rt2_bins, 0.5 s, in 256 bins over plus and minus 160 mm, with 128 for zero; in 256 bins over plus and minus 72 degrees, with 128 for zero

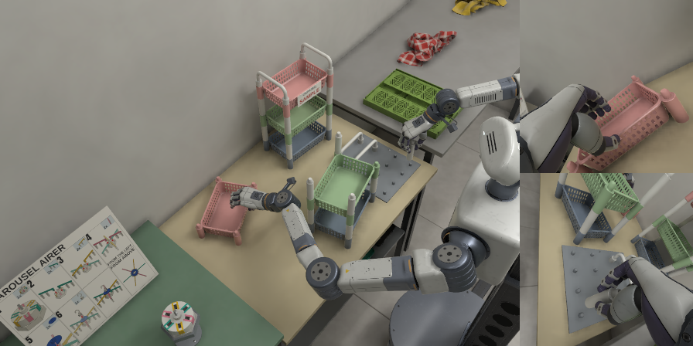R 391 -317 122, 0 0 -100, 71 71 0, 15, tips 15 29 124, 24 57 126, 7 61 126, -10 40 60, -21 40 54. L 796 203 86, 48 8 -87, -86 -15 -49, 42, tips 15 -18 125, 21 -75 125, 4 -75 125, -13 -76 121, -27 -78 109. Base. Camera 38 945 1508, 43 -48 -77, -81 -58 -9

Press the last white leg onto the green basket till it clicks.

0 141 184 192 128 128 128 254 128 128 128 128 128 128 128 128 128 128 129 126 127 129 126 128 128 128 128 128 128 142 128 128 128 128 128 128 128 128 128 128 128 128 128 128 128 128 128 128
